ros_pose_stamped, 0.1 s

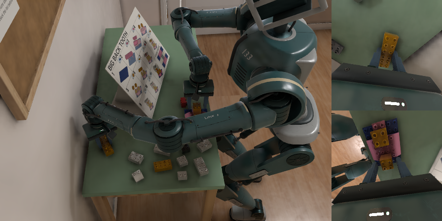R 267 28 787, 0 0 -100, 99 15 0, 51. L 610 211 740, 0 1 -100, 81 58 0, 30. Base. Camera 268 843 1694, 10 -65 -76, -99 -12 -3
right_pose: {position: {x: 0.2673, y: 0.0275, z: 0.7868}, orientation: {x: -0.653, y: -0.758, z: -0.001, w: 0.001}}
right_gripper: {position: 0.0515}
left_pose: {position: {x: 0.6099, y: 0.2107, z: 0.7403}, orientation: {x: -0.456, y: -0.890, z: -0.003, w: 0.001}}
left_gripper: {position: 0.0304}
base: {forward: 0.0000, left: 0.0000, turn_left: 0.000}

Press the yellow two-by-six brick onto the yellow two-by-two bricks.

right_pose: {position: {x: 0.2681, y: 0.0268, z: 0.7958}, orientation: {x: -0.653, y: -0.758, z: -0.001, w: 0.001}}
left_pose: {position: {x: 0.6089, y: 0.2104, z: 0.7483}, orientation: {x: -0.456, y: -0.890, z: -0.003, w: 0.001}}
left_gripper: {position: 0.0194}
base: {forward: -0.0001, left: 0.0000, turn_left: 0.000}
